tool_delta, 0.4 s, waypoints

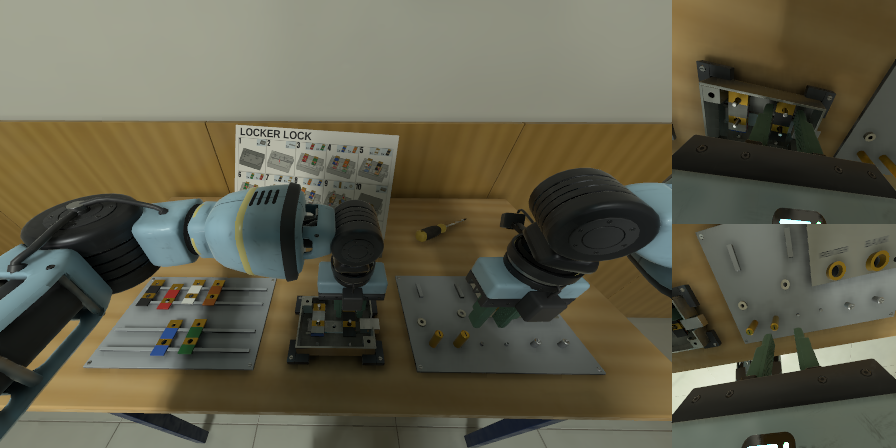R 242 342 175, 0 100 0, 100 0 1, 29. L 26 417 231, 0 100 0, 100 0 -1, 30. Base. Head 0 40. Camera 444, 0 64 77, 100 0 0

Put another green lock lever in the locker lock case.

R500500500 L499492466500500500504 B500500500
